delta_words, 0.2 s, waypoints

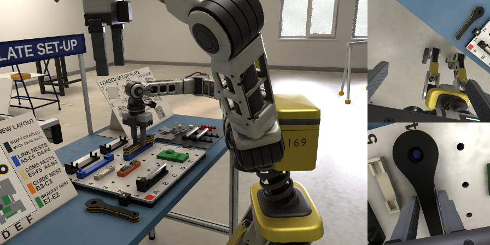R -192 476 1219, 0 100 0, 89 0 -46, 28. L -143 90 649, 0 100 0, 6 0 100, 110. Base. Camera 1403, -1 31 95, 100 4 0

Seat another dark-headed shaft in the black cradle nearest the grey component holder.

R right 2 up 17 away 1 tipaway 0 L right 0
